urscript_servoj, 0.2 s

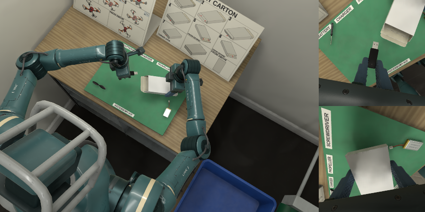R joints 54 15 -47 60 -113 93 96, 542 -94 73, -15 34 -93, -91 -41 -1, 73. L joints 68 24 -72 92 -113 94 6, 497 76 154, 10 -5 -99, -82 -57 -5, 17. Torso joints 446. Base. Camera 106 -243 1242, 27 12 -95, 41 -91 1
servoj([0.9411, 0.2679, -0.8227, 1.0424, -1.9802, 1.6223, 1.6696]) # right
rq_move(85) # right
servoj([1.1943, 0.4272, -1.2487, 1.5981, -1.9758, 1.6435, 0.1102]) # left
rq_move(215) # left
set_torso([0.446])
set_base([0.000, 0.000, 0.0000])

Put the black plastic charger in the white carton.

rq_move(91) # right
servoj([1.2545, 0.2632, -1.2876, 1.4420, -1.9156, 1.7357, 0.0235]) # left
rq_move(224) # left
set_base([0.000, 0.000, 0.0001])
